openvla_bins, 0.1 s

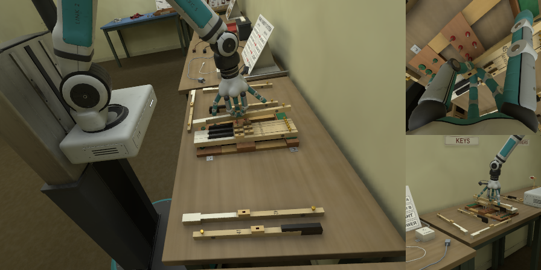R 130 -84 780, 27 75 60, -1 63 -78, 7, tips 0 -12 145, 100 -33 140, 6 10 146, -6 10 145, -89 -29 145. Base. Camera 537, -17 -77 -61

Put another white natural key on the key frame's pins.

128 130 128 128 132 125 25 128 128 128 128 128 128 128 128 128 128 128 128 128 128 128 128 128 128
